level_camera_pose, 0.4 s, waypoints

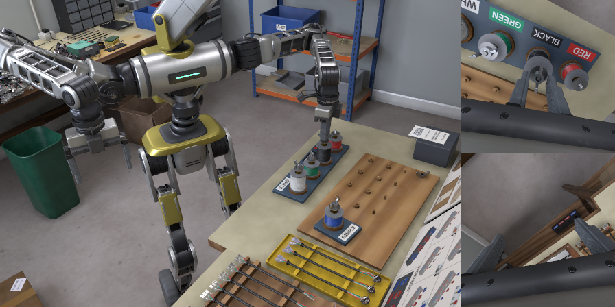R -347 577 805, 0 100 0, 92 0 40, 110. L 263 746 1175, 0 100 0, 45 0 89, 27. Base. Camera 868, -4 56 83, 100 7 0
R413644451500600500592500540110 L566687544500600500545500589027 B500500500

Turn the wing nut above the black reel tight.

L567682546
